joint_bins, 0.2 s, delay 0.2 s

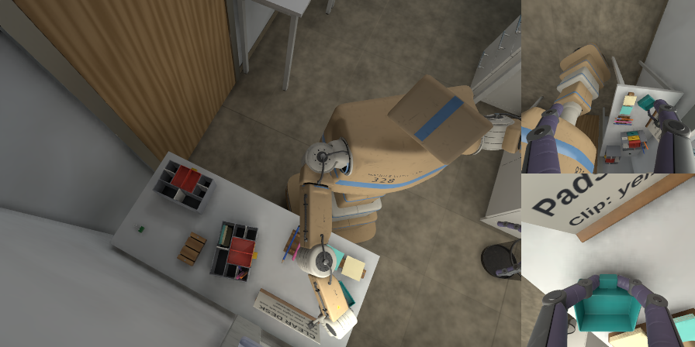R joints 82 18 -110 40 -67 21 -84, 486 -274 25, -6 16 -99, -93 -35 0, 18, tips 0 -18 144, 0 17 146. L joints 137 31 -110 91 -84 51 -56, 370 212 383, -9 -27 -96, 90 -43 3, 126, tips 0 75 146, 0 -74 147. Torso joints 532. Base. Camera 314 -507 1316, -30 5 -95, 17 99 0

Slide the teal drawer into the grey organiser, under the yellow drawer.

131 132 132 137 125 124 131 7 128 128 128 128 128 128 128 128 128 128 128 128 128 255 128 128 128 128 128 128 128 128 128 128
